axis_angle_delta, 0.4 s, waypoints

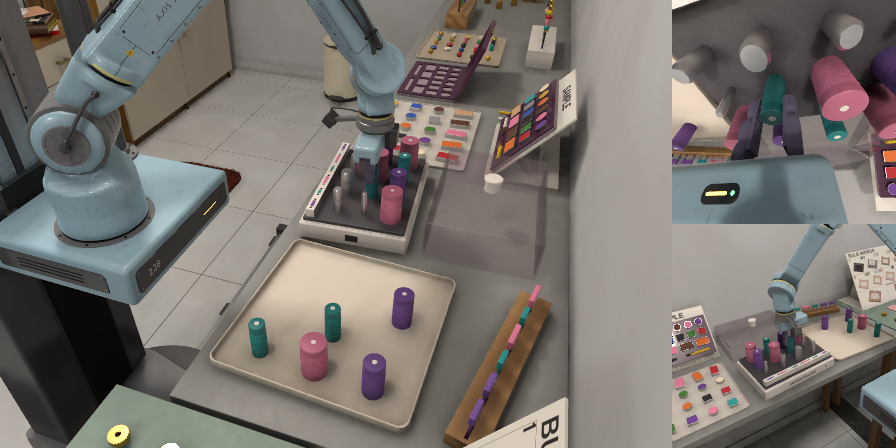R 469 273 99, 1 -1 -100, -7 100 -1, 23. Camera 692 -574 633, -26 75 -61, 94 33 0

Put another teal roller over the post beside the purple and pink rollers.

position: 0.0 0.0 0.0; gripper: 3.3
